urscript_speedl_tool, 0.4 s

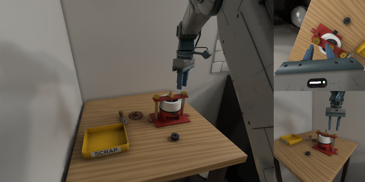R 192 239 589, 0 100 0, -67 0 -74, 36. Camera 407, -1 41 91, 100 4 0

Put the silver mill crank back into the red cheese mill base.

speedl(in_tool([-0.134, 0.147, -0.012, -0.04, -0.08, -1.67]), a=5)
rq_move(171)
